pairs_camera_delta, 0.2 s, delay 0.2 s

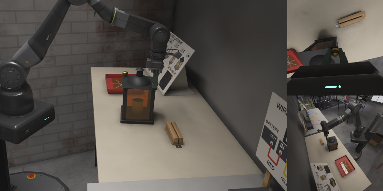R 50 -51 1407, -7 90 42, -4 42 -91, 24. Base. Camera 738, 8 -91 -42

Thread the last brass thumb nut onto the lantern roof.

position x=+0 y=+4 z=+2 rotation rx=-1.4 ry=+15.8 rz=+7.3 grip=-24 | base forward=+0 left=+0 turn_left=+0.0
